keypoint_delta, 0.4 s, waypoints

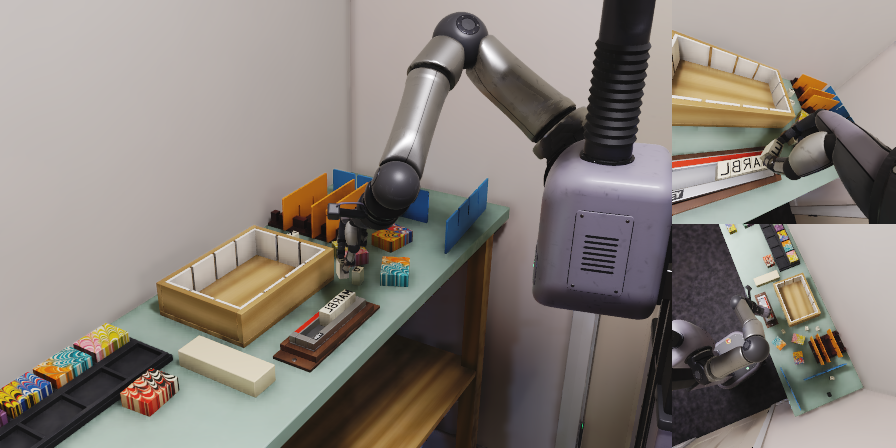R 5 622 1142, -23 97 -6, -24 0 97, 10, tips 13 22 104, 14 51 105, 6 37 53, -9 36 47. Base. Camera 734, -1 44 90, 100 1 0

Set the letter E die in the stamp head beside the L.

R462505469524500486510500455t500512497i501489496m500500500r500500501 B500500500
